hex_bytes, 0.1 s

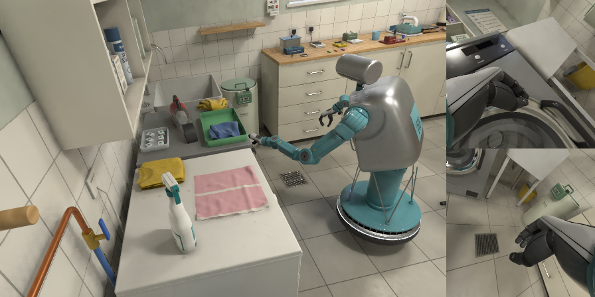R 654 985 1758, 1 100 -1, -81 2 58, 24, tips 15 27 125, 21 66 125, 4 66 125. L 68 983 1592, -60 71 36, 61 71 -36, 0, tips 15 -42 124, 22 -52 125, 4 -50 125. Base. Camera 1555, -6 53 84, 99 10 0

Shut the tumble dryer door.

800800800800800800BF88008008008008008008008008007EF7F3810800800800FFF800800800800800800800800800800800800
